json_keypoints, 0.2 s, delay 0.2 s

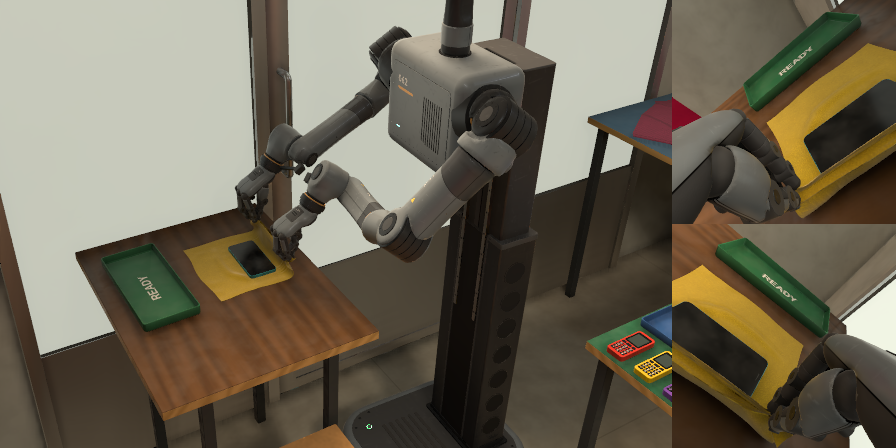R 363 -393 65, 1 -1 -100, 100 2 1, 0, tips 15 38 125, 24 49 124, 6 49 125, -14 43 56. L 361 -194 67, 1 -1 -100, -100 -3 -1, 0, tips 16 -36 124, 24 -50 125, 6 -48 123, -14 -43 57. Base. Camera 1032 1304 1187, -40 -74 -53, -88 47 1
{"right": {"points": [361.9, -392.8, 184.9, 352.7, -393.7, 64.9, 372.7, -393.3, 65.0], "thumb": [15.1, 38.3, 125.1], "index": [23.6, 49.1, 124.5], "middle": [5.6, 48.8, 125.3], "ring": [-13.6, 42.8, 56.2]}, "left": {"points": [359.1, -193.5, 186.6, 350.7, -194.7, 66.5, 370.7, -194.1, 66.8], "thumb": [15.8, -36.1, 124.2], "index": [23.7, -50.1, 124.6], "middle": [5.6, -47.5, 123.5], "ring": [-13.5, -42.6, 56.5]}, "base": [0.0, 0.0, 0.000]}

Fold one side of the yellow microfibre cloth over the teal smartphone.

{"right": {"points": [421.3, -391.1, 184.5, 411.9, -392.1, 64.4, 432.3, -391.7, 64.6], "thumb": [20.7, 71.4, 111.4], "index": [22.8, 34.2, 118.2], "middle": [5.6, 35.1, 117.4], "ring": [-13.4, 42.2, 56.7]}, "left": {"points": [420.0, -192.6, 186.3, 411.7, -193.6, 66.2, 431.7, -192.9, 66.4], "thumb": [20.1, -65.9, 111.2], "index": [22.8, -36.6, 118.5], "middle": [5.6, -37.3, 117.0], "ring": [-13.4, -42.3, 56.7]}, "base": [-0.2, 0.0, 0.000]}
